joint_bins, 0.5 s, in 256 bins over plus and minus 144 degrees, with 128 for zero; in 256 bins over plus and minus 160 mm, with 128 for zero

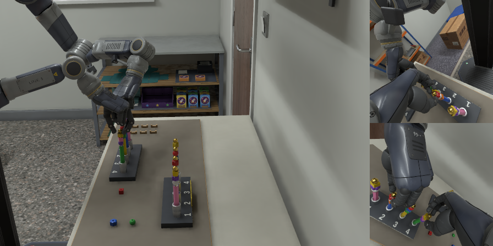R joints 50 -12 -68 108 -22 -68 16, 411 -81 938, -1 0 -100, 100 -1 -1, 17, tips 15 31 125, 24 63 125, 7 63 125, -10 42 58, -22 41 52. L joints 19 35 -52 74 64 -95 -86, 411 29 938, 0 0 -100, 49 87 0, 14, tips 15 -32 124, 24 -63 125, 6 -59 124, -10 -43 56, -22 -42 51. Torso joints 729. Base. Camera 631 -1270 1462, -1 92 -39, 100 0 -3

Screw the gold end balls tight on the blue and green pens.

124 141 141 123 169 119 78 49 128 128 128 128 126 128 128 128 128 128 128 131 128 127 131 137 109 129 147 104 142 162 48 128 129 128 128 128 128 128 127 129 128 129 134 128 129 133 129 128 128 128
